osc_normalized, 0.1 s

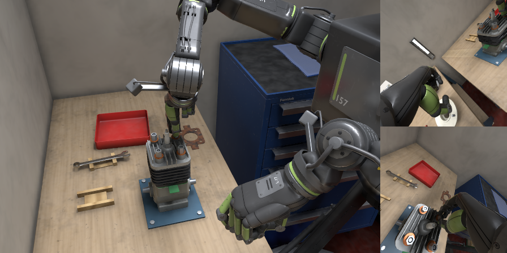R 440 -222 204, 1 4 -100, -24 -97 -4, 5, tips 15 36 124, 23 56 125, 6 56 125, -10 43 56, -22 42 51. L 435 136 233, 0 0 -100, -92 39 0, 18, tips 17 -23 106, 17 -70 108, 6 -44 74, -10 -40 66, -21 -39 60. Base. Camera 666 440 706, -31 -76 -57, -93 38 0

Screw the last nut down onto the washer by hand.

[0.001, 0.003, 0.000, -0.005, 0.001, 0.010, 1.00, -0.012, -0.040, 0.015, 0.004, 0.024, 0.010, 0.001, 0.017, 0.007, 0.000, 0.000, 0.000, 0.000, 0.000, 0.000, 0.000, 0.000, 0.000, 0.000, 0.000, 0.000, 0.61, 0.000, 0.000, 0.000, 0.000, 0.000, 0.000, 0.000, 0.000, 0.000, 0.000, 0.000, 0.000, 0.000, 0.000, 0.000, 0.000, 0.000, 0.000]
